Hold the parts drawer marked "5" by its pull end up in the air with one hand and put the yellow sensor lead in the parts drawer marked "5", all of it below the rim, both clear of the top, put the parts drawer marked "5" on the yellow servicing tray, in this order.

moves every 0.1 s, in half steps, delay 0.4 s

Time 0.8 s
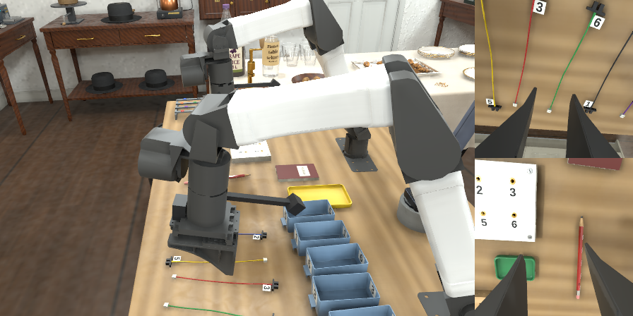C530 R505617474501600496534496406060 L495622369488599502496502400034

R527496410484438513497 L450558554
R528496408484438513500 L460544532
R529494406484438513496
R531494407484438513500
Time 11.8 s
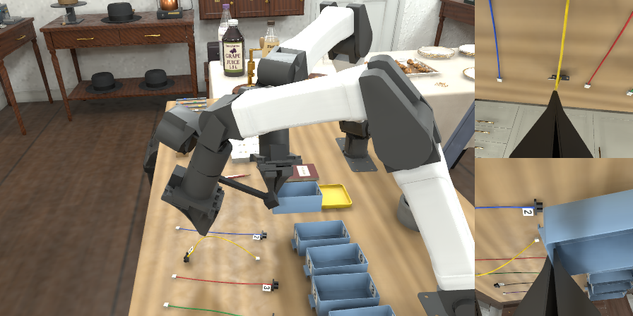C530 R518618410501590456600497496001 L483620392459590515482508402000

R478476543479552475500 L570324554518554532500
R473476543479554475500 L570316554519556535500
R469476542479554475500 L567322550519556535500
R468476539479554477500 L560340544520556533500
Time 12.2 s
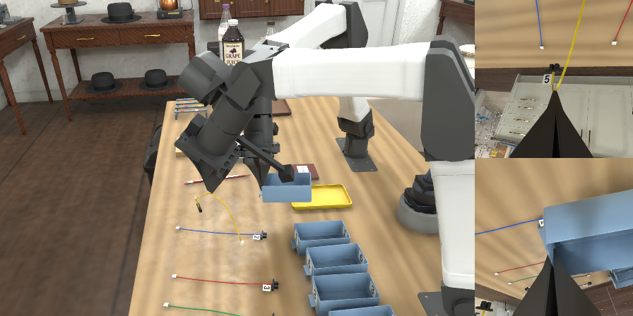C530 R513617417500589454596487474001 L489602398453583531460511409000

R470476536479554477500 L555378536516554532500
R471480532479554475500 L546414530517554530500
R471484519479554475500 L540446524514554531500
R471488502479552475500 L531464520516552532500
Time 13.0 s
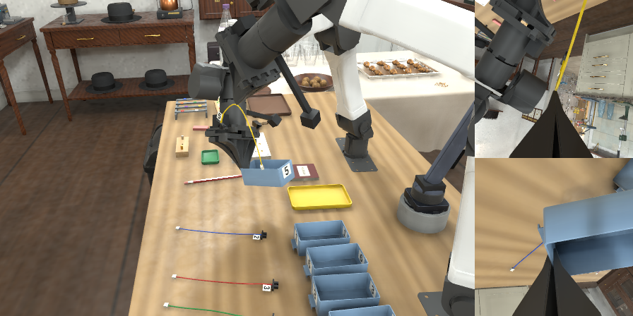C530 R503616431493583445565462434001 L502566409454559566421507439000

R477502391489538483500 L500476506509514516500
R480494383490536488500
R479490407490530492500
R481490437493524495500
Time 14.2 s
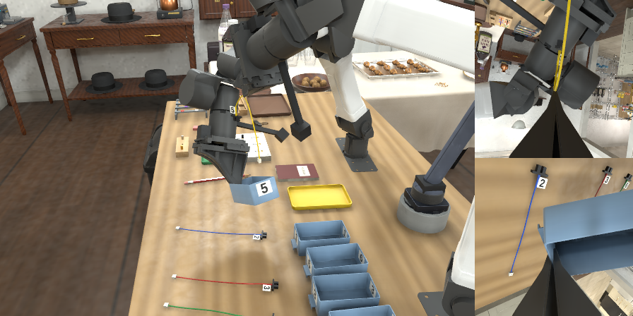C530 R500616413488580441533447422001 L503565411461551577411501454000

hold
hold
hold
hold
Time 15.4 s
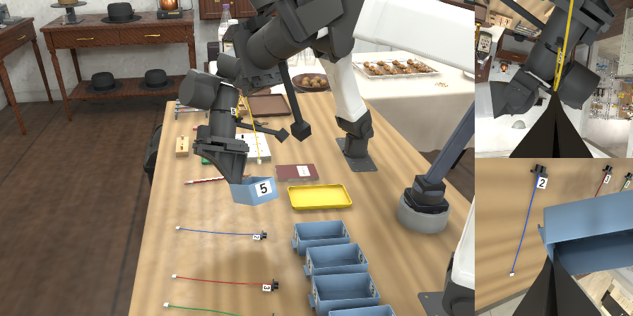C530 R500616413488580441533447422001 L503565411461551577411501453000

R508474496454502485500 L497546507493496502500
R498460493447502487500 L500540489482498497500
R496452488448500489500 L511548472471500491500
R499452485457498495500 L521568461458502482500
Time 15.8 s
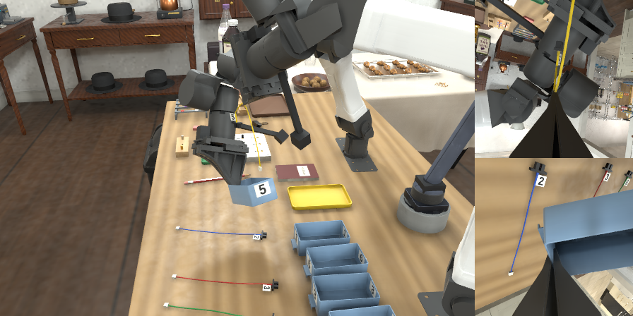C530 R500617413488579439531445422001 L504572412461552576412502453000

R503454482470496501500 L525584460448502474500
R506458485485494507500 L523590468443502470500
R502460488496496511500 L518584481443506475500
R499460491503496514500 L513578488445508482500
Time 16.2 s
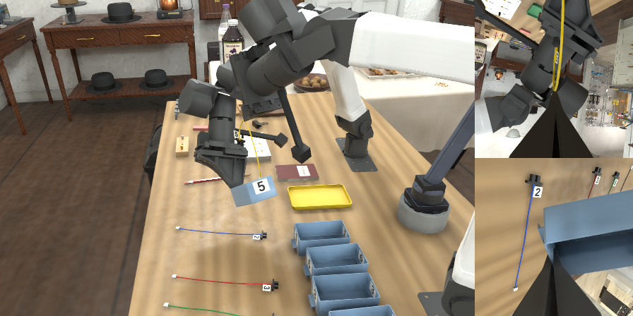C530 R500618414493569428524431432001 L504578411460557572413501451000

R496464494511496517500 L511570489447510489500
R493470495518496520500 L510568485447512493500
R495480496526496521500 L514576475446512497500
R497498501532498516500 L514586467445510499500
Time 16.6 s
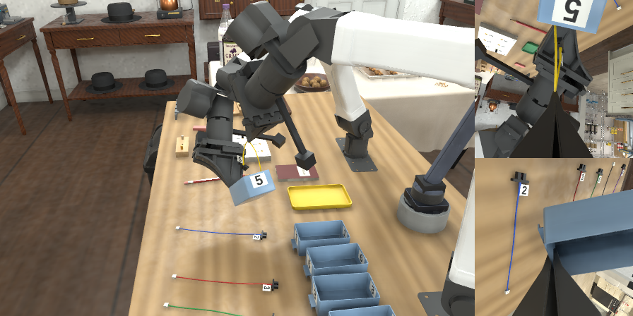C530 R500617412494565424524427436001 L506590409470577556412500453000

R500512506537500514500 L509588469448506502500
R500522511540500513500 L503588474453502506500
R498524512539500510500 L503574474460500509500
R498524512535500509500 L500550477471498515500
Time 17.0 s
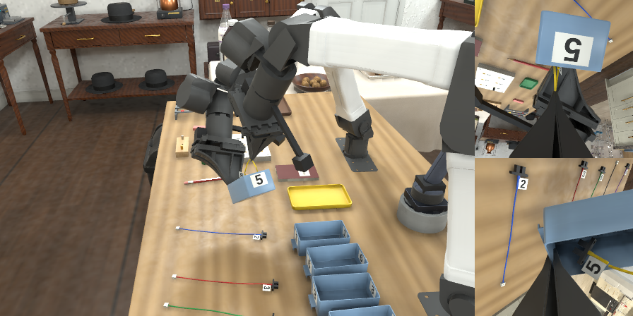C530 R500615411491569428530433432001 L507598408474587542410494457000

R496522511528500506500 L496526483
L493510491
L491496496
hold
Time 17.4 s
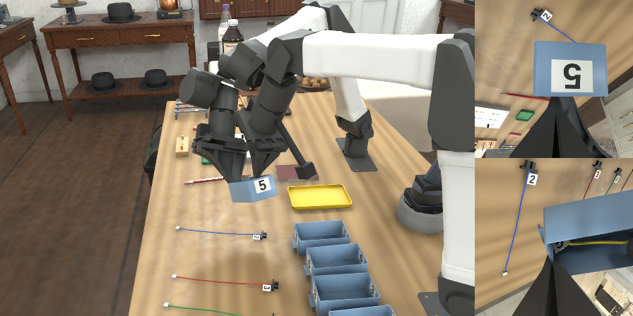C530 R500615411486578439534445423001 L509608405473593525409485461000

hold
hold
hold
hold
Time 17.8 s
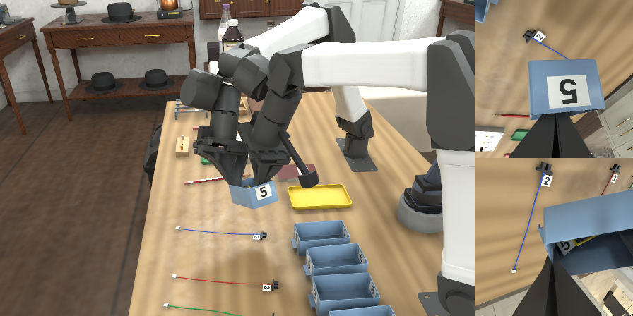C530 R500617413485582445534452419001 L509612403470593519410479461000

hold
hold
hold
hold
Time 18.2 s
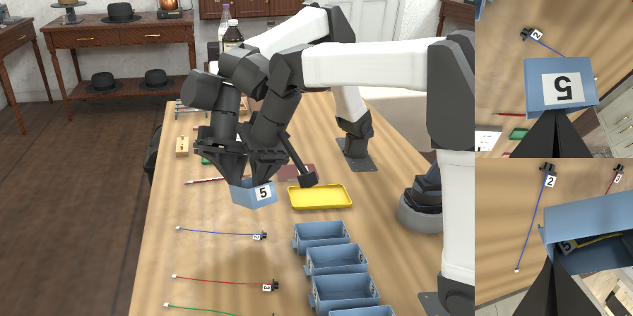C530 R500617413484583446534453419001 L508612403469593519410478461000

hold
hold
hold
hold
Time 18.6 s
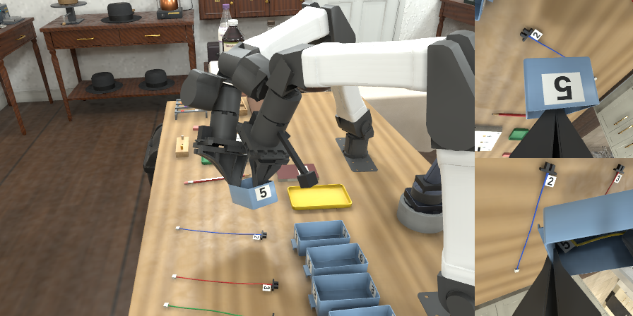C530 R500617413484583446534453419001 L508612403469593519410478461000

hold
hold
hold
hold
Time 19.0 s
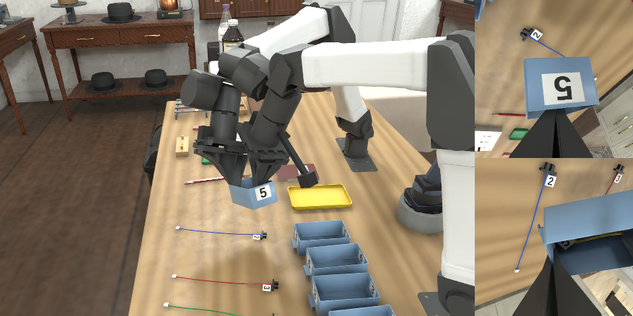C530 R500617413484583446534453419001 L508612403469593519410478461000

hold
hold
hold
hold
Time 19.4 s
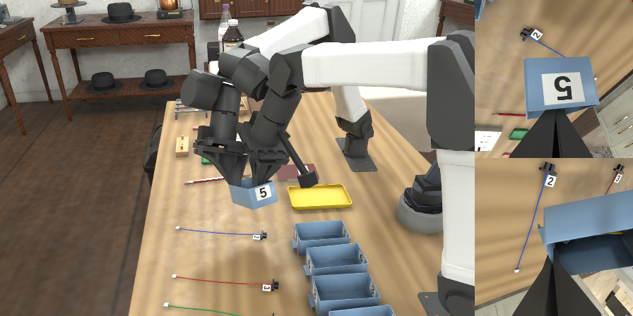C530 R500617413484583446534453419001 L508612403469593519410478461000

hold
hold
hold
hold
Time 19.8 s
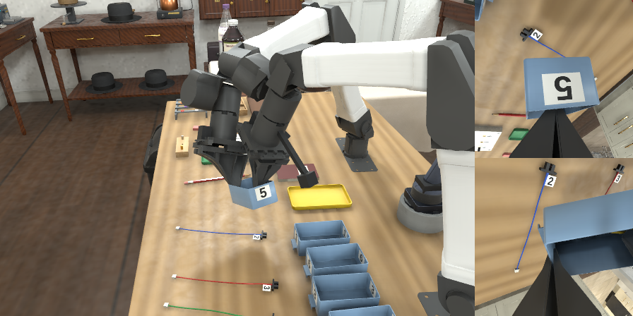C530 R500617413484583446534453419001 L508612403469593519410478461000

hold
hold
hold
hold
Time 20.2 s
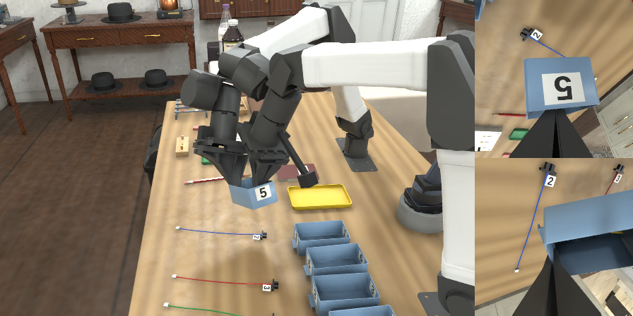C530 R500617413484583446534453419001 L508612403469593519410478461000

hold
hold
hold
hold
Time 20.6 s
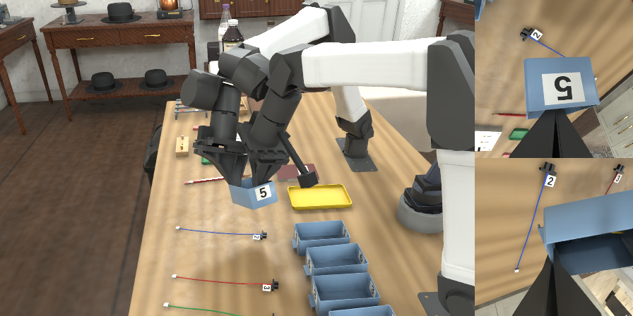C530 R500617413484583446534453419001 L508612403469593519410478461000

hold
hold
hold
hold
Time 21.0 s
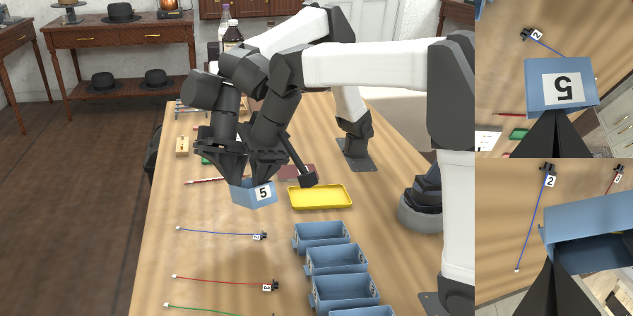C530 R500617413484583446534453419001 L508612403469593519410478461000

hold
hold
hold
hold
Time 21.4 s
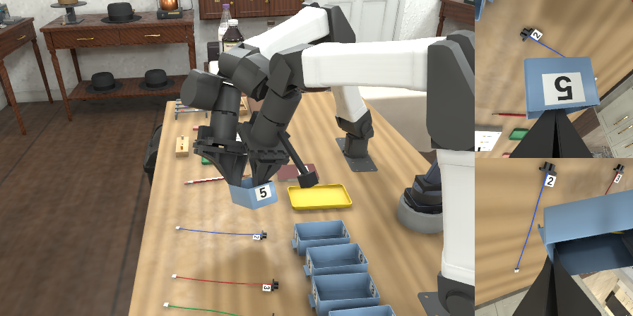C530 R500617413484583446534453419001 L508612403469593519410478461000

hold
hold
hold
hold
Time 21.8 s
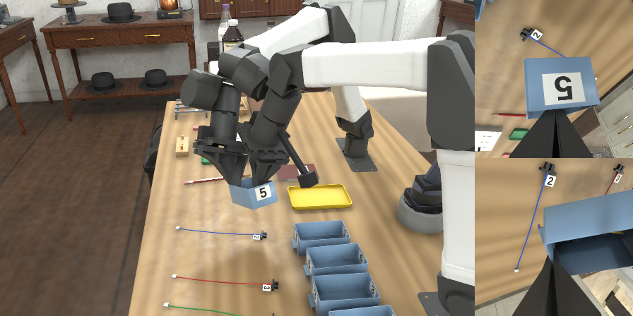C530 R500617413484583446534453419001 L508612403469593519410478461000

hold
hold
hold
hold
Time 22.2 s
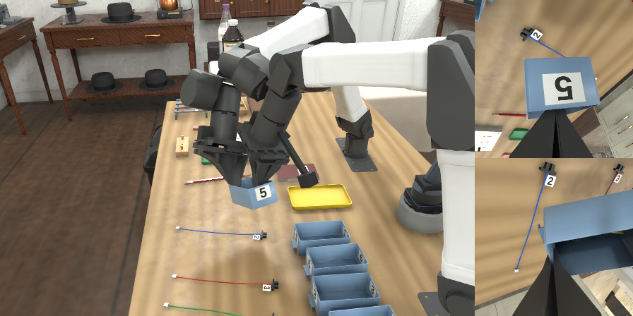C530 R500617413484583446534453419001 L508612403469593519410478461000

L499490502502500507515
hold
hold
hold
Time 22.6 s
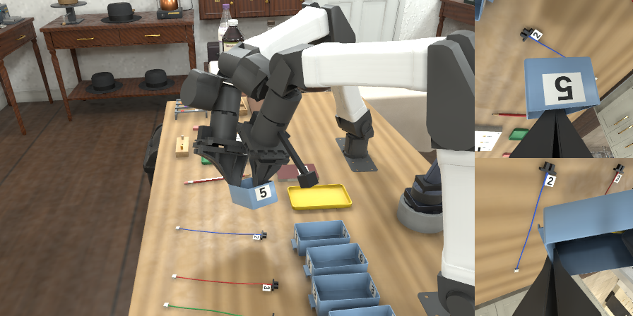C530 R500617413484583446534453419001 L508612403469593519410478461000

hold
L502470501500502504500
L504446501
L507418494
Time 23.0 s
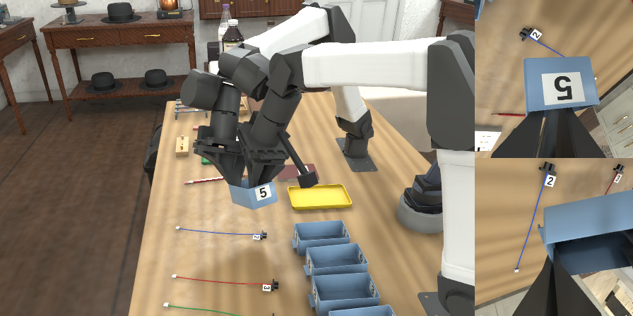C530 R500617413484583446534453419001 L508612403469593519411478461015

L511392487502502505503
L522384470
L540388444499502502528
L556400418507504505500
L566412403518508509535
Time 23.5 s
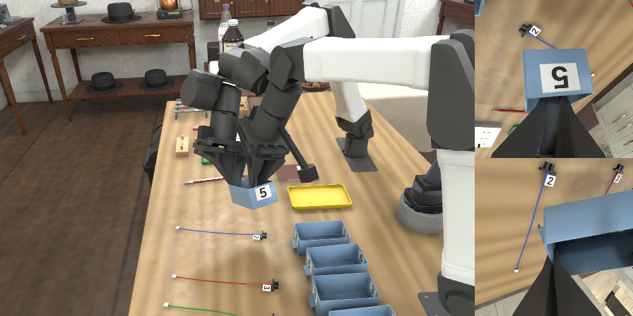C530 R500617413484583446534453419001 L507605404467592520411477461018

L568424391531510514500
L571448390537514516500
L552470423533514514500
hold
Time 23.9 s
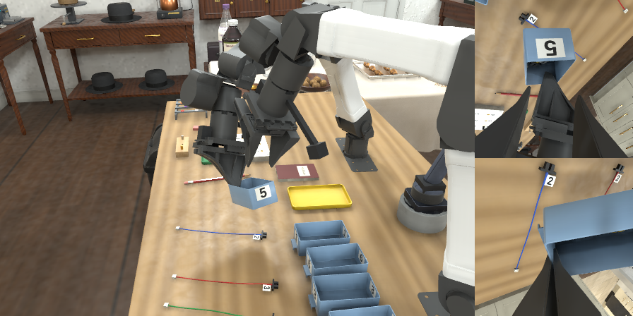C530 R500617413484583446534453419001 L512590395464590525412475460074

hold
L492506516
R499506497504496501500
R519504507505486504500
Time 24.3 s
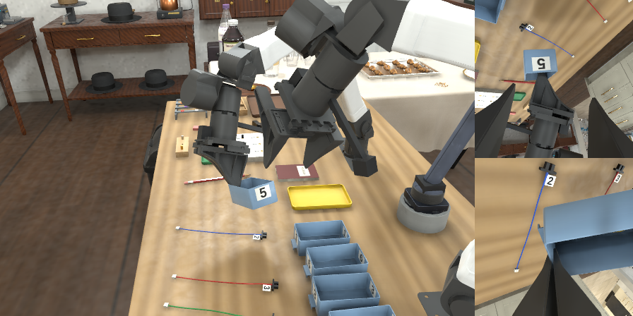C530 R500617413484583446534453419001 L522584380459583537413476458075

R544500521505470508500
R566502529508458514500
R583502535507446515500
R585492534506440519500
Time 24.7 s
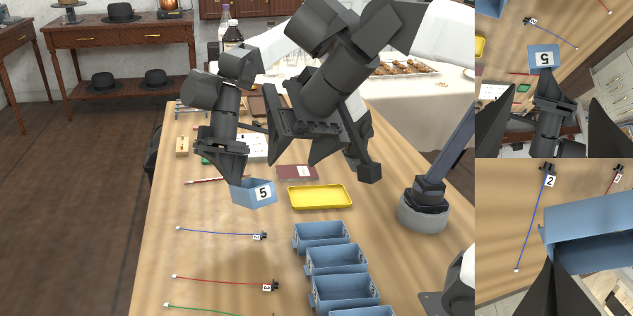C530 R500616413484583446535453419001 L521584382459582540412476460075

R578482531504438523500
R574484532504438525500
R574492536506438524500
R573498540508438524500
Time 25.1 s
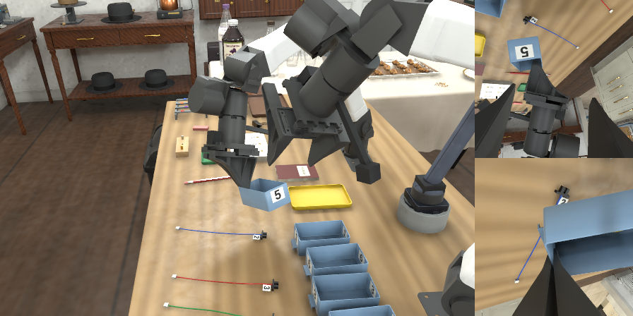C530 R507620417490585448550459423001 L521584382459582540412476460075

R569502543512440526500
R567502544512440526500
R564502545512440526500
R562500547512440526500
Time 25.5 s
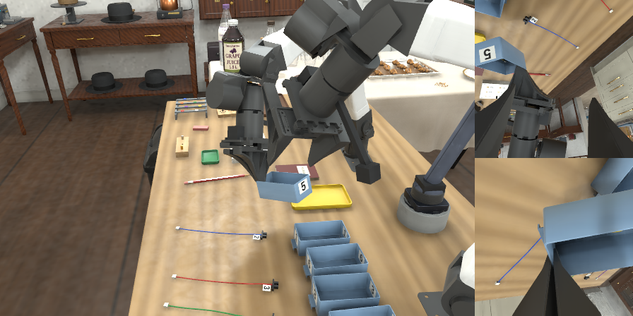C530 R516619421494586449571467438001 L521584382459582540412476460075

R560502546512440526500
R557508543511440528500
R554516537510440529500
R552536537510440531500
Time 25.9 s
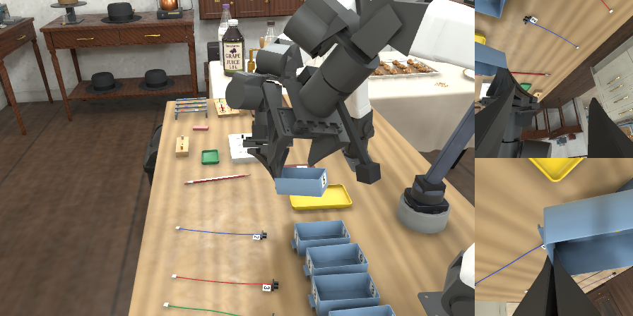C530 R525620426498587451587477457001 L521584382459582540412476460075

R551556536508442531500
R536572530508452524500
R518578522506466517500
R497566507
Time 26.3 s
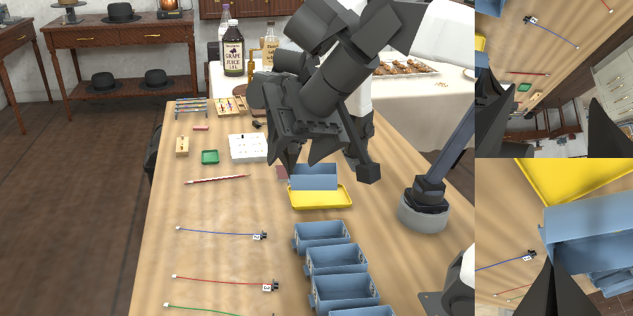C530 R533622431502590456597488479001 L521584382459582540412476460075

R489550496498488510500
R486540491
R488536491
R493530495
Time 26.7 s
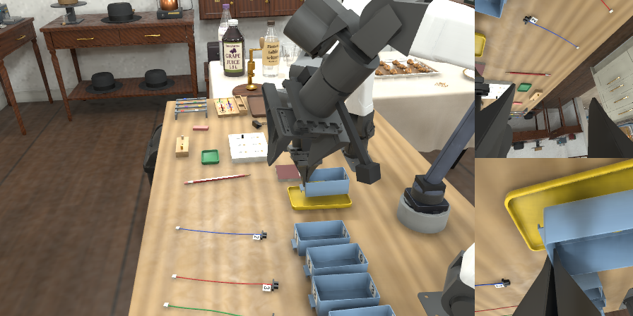C530 R540632436505592461600494497001 L521584382459582540412476460075

hold
hold
R498514499503498503518
R499502504
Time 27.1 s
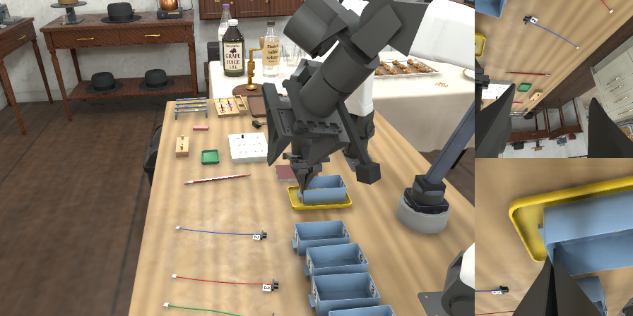C530 R539635435503592460600496499001 L521584382459582540412476460075

R500476513
R501448526504498501515
R499422542
R494396557499498504540
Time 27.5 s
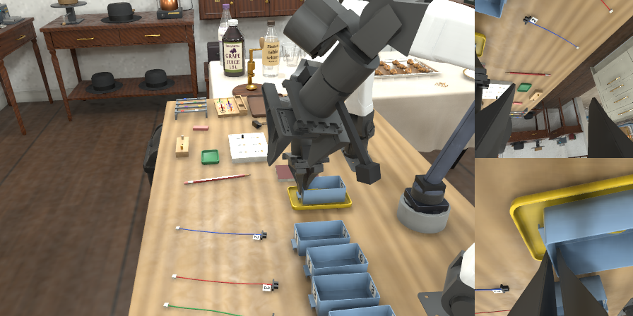C530 R538635435502591460600497499018 L521584382459582540412476460075

R489384581498498506540
R493392600499498502520
R505422589
R515452563
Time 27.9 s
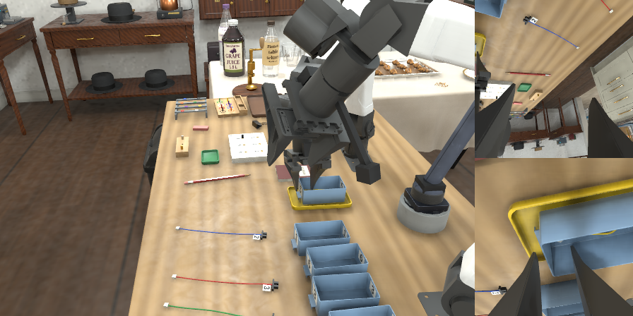C530 R538628439502592461600497498066 L521584382459582540412476460075

hold
hold
hold
hold
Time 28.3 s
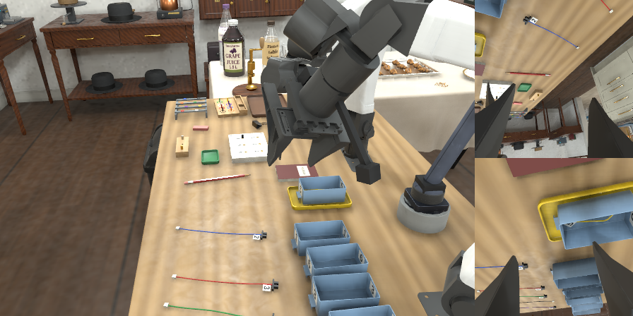C530 R536617451499592461600499497075 L521584382459582540412476460075

hold
hold
hold
hold
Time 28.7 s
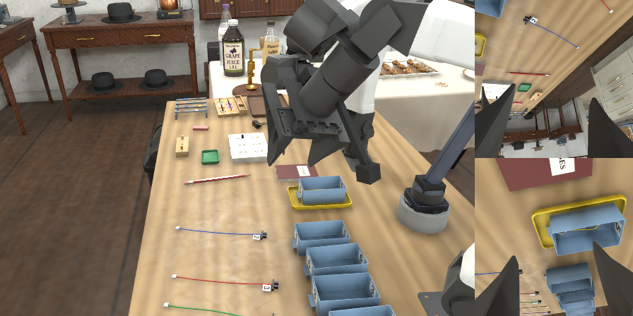C530 R538617452503593463600497499075 L521584382459582540412476460075

hold
hold
hold
hold
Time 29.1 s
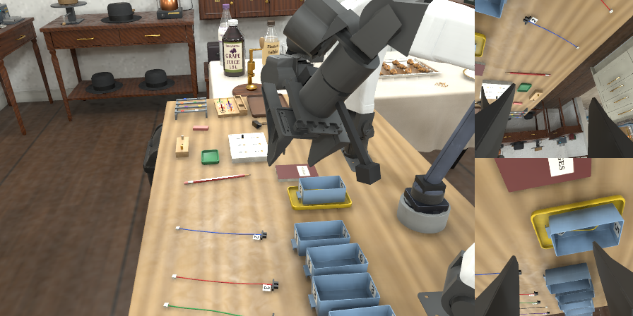C530 R538617452503593463600497499075 L521584382459582540412476460075

hold
hold
hold
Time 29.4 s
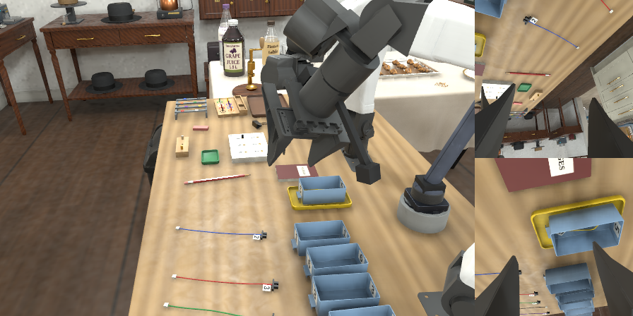C530 R538617452503593463600497499075 L521584382459582540412476460075

R500486496
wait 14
R500486496
done
